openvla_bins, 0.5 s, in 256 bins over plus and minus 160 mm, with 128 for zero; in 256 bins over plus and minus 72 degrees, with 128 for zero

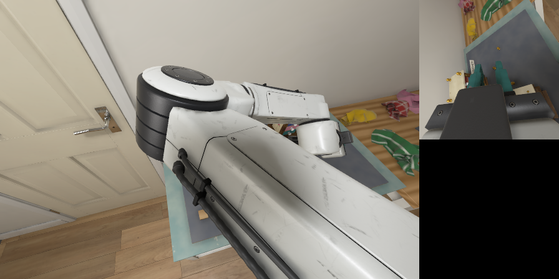R 410 2 523, 74 0 67, 13 98 -14, 26. Base. Camera 679, 0 -60 -80

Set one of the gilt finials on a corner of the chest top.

216 127 188 78 85 83 70 128 128 128
